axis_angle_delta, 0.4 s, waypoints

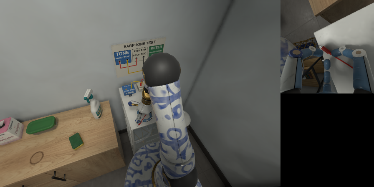R 379 78 21, -27 25 -93, 68 -64 -37, 25, tips 0 -20 133, 18 10 132, -18 10 133. Base. Head -9 48. Camera 18 139 693, 66 -10 -74, -16 -99 0

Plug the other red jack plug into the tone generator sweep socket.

position: 0.0 0.0 -1.8; rotation: -0.26 -0.96 -0.07 0.1; gripper: 2.5; thumb: 0.0 0.0 0.0; index: 0.0 0.0 0.0; middle: 0.0 0.0 -0.1
base: 0.0 0.0 0.0
head: -0.2 0.0
